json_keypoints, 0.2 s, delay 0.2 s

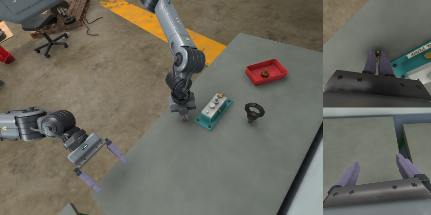R 524 -245 954, 79 0 -62, 10 -99 12, 94. L 521 98 824, 0 0 -100, 73 69 0, 13. Base. Camera 818 -193 1456, -51 34 -79, 73 65 -20
{"right": {"points": [429.5, -244.8, 1027.9, 518.1, -188.2, 946.7, 529.3, -300.8, 960.4]}, "left": {"points": [521.2, 97.4, 943.7, 533.0, 108.9, 823.7, 509.1, 86.4, 823.7]}, "base": [0.0, 0.0, 0.000]}

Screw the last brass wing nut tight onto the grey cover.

{"left": {"points": [530.2, 103.0, 977.5, 537.5, 115.3, 857.5, 522.9, 91.1, 857.4]}}
